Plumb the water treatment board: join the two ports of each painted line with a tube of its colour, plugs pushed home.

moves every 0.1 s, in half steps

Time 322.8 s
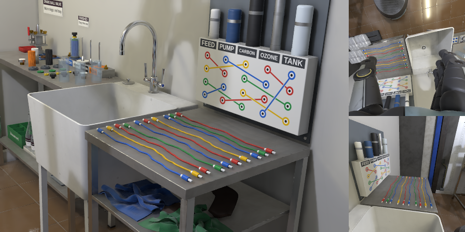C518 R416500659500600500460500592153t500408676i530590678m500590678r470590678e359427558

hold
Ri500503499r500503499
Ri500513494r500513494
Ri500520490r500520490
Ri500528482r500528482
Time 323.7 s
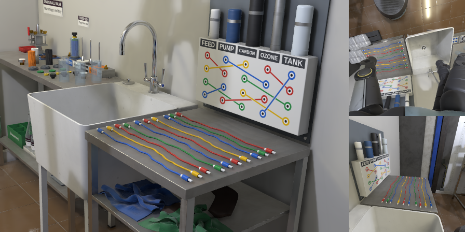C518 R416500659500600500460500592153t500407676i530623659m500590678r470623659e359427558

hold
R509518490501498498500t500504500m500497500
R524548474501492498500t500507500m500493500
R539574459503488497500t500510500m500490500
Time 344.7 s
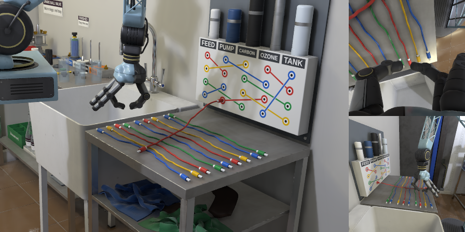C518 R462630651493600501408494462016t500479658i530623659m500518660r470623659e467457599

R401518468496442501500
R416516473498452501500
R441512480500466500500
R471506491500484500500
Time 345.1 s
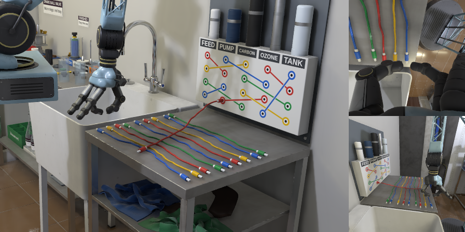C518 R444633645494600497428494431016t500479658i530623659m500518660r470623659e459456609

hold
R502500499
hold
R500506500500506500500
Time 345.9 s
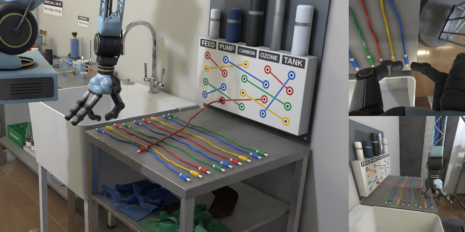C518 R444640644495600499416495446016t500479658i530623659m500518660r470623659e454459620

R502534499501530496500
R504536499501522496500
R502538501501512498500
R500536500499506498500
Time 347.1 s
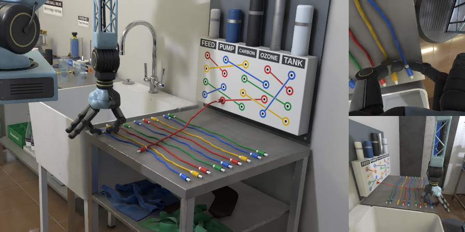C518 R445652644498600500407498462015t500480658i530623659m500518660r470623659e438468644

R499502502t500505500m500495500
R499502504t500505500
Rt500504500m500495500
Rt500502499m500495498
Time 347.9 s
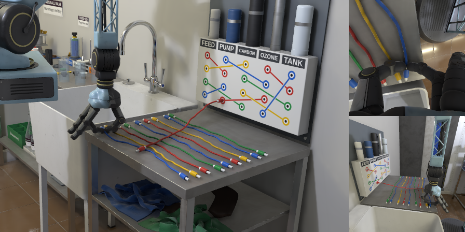C518 R445652645498600500407498462000t500486656i530615666m500510658r470615666e439467643

R498472499t500516491i500496503m500476484r500496503
R499464498t500513493i500496503m500479488r500496503
R501456498t500510495i500492505m500484491r500492505
R501460498t500509495i500496503m500485492r500496503
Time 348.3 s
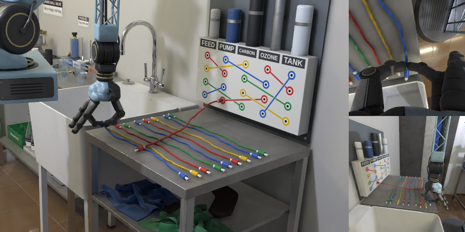C518 R444644645498600500407498462000t500487657i530609670m500510659r470609670e445460631

R500478500501500502500t500509495m500486492e535486452
Rt500507497i500500499m500490495r500500499e523498478
Rt500504498i500504497m500493497r500504497
Rt500503499i500505496m500495498r500505496
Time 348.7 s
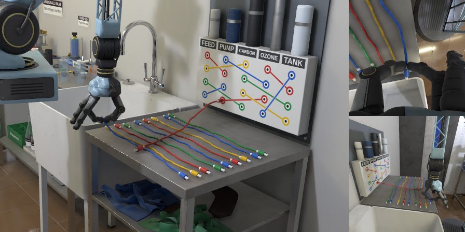C518 R444642645497600500408497462001t500486658i530607671m500510660r470607671e449459625

R501496498i500503498r500503498
R498478491499496502500i500502498r500502498e515484463
R494458484501494504500i500502498r500502498e523470430
R494446479502494507500e522464413
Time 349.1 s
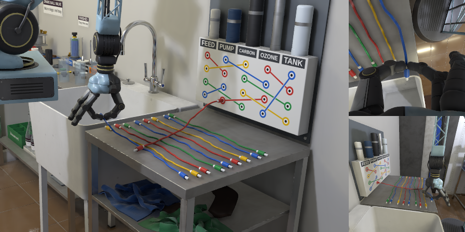C518 R444637643496600500408496460001t500486658i530611668m500510660r470611668e451455618

R492444479502494507500i500503498r500503498e519464410
R491444481500494506500i500503498r500503498e512466412
R494440477500496506500i500503498r500503498e499462412
R497430476502502507500i500503498r500503498e482454407
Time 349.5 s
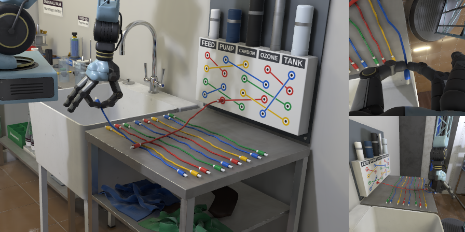C518 R442624638492600501410493456000t500486658i530614665m500510660r470614665e452446599

R499422475504506507500t500504498i500502499m500494497r500502499e463450406
R501422475502510507500m500493496e445450413
R505426476503516505500t500505497i500499501r500499501e428452426
R506426479503520503500m500492495e414454439
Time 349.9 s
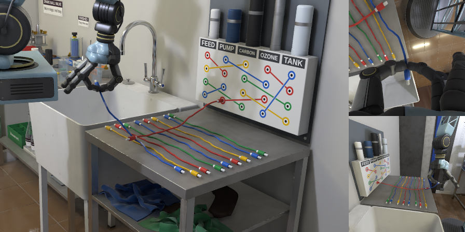C518 R442607633488599504408490463000t500487658i530616664m500510660r470616664e439435580

R508426479503522503500e402456452
R510428482503524503500t500506496i500498501m500490494r500498501e395462460
R509430484503524503500
R510430482503526503500t500507496i500498501m500489493r500498501
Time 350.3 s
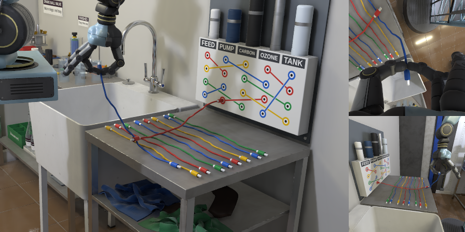C518 R444591629488599509403490479000t500487658i530614666m500509660r470614666e416426571

R512428481502526501500
R512428481502526501500t500508496i500499501m500488493r500499501
R511432483502524501500i500498501m500487492r500498501
R510456488502516501500
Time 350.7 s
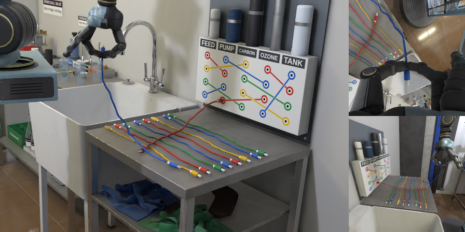C518 R446575625490599513401490498000t500487658i530612666m500509660r470612666e390423568

Rt500509495i500498501m500485491r500498501
hold
R502500501t500510494i500499501m500484490r500499501
R498498499t500511494i500498502m500483489r500498502
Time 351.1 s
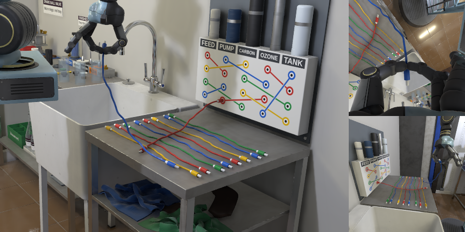C518 R447573625490598514401489500000t500488658i530611667m500509660r470611667e387423568

hold
Rt500511493i500498502m500481488r500498502
hold
Rt500512492i500498501m500480487r500498501
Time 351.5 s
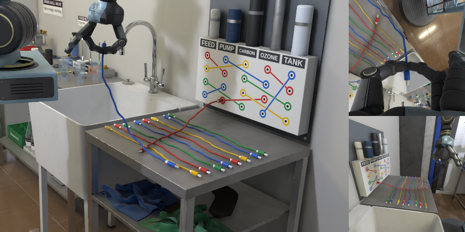C518 R446573625490598514401489500000t500488658i530609669m500509660r470609669e387423568

Rt500513492i500500499m500479486r500500499
Ri500500499m500479486r500500499
Rt500514491i500498501m500478485r500498501
Ri500497502m500477485r500497502
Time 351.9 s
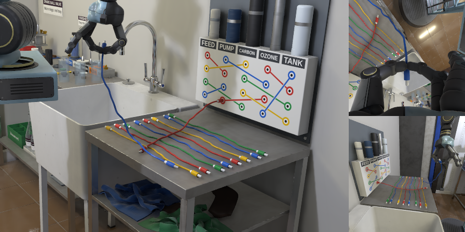C518 R446573625490598514401489500000t500488658i530608669m500509660r470608669e387423568

R503500503500502500500t500515491m500477484
R518504516500508500500t500515490i500497502m500476483r500497502
R534510533500512500500t500516490m500475483
R554516551498518499500t500516489i500498501m500474482r500498501
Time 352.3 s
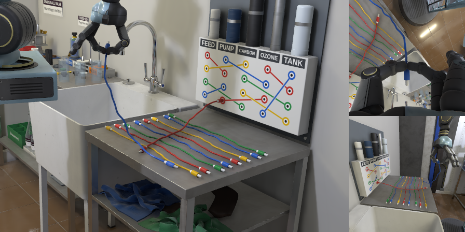C518 R450574628490599514401490505000t500488658i530604672m500509660r470604672e394423568

R564518565498524499500i500498501m500474481r500498501
R572518574498528499500t500517488i500498501m500473480r500498501e616518518
R575520577500528500500i500498501m500472480r500498501e610524531
R579528584500530500500t500518488i500498501m500472479r500498501e611532541
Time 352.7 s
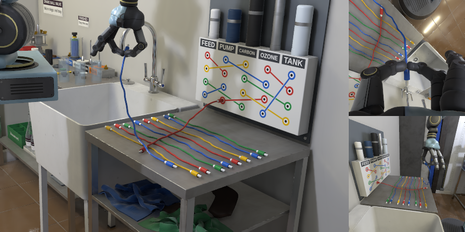C518 R465578643493599514404489525000t500488658i530602673m500509661r470602673e420427572

R581534585498532499500t500518487i500498501m500471478r500498501
R577542584498530499500t500519487i500498501r500498501
R573548584498528499500i500498501m500470477r500498501
R570560581501528498500t500520486i500498501m500469476r500498501
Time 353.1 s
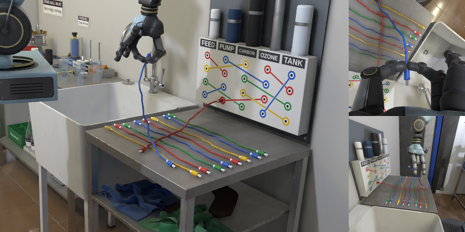C518 R480586660494599513411489543000t500488658i530600674m500509661r470600674e442437585

R565570578501528498500i500498501r500498501
R557576573501524498500t500520485i500498501m500468475r500498501
R554580572501522498500t500521485i500498501m500467474r500497501
R554582572501520498500t500521484i500497501m500467473
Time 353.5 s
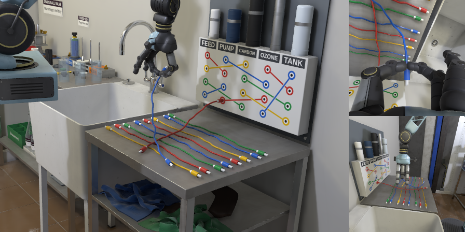C518 R496604679497599513422489562000t500489658i530598675m500509661r470598675e457451602

R558580572500520500500r500498501
R567572570499518502500t500522484i500498501r500499501
R577562571501514502500r500499501
R584550569501512502500m500466473
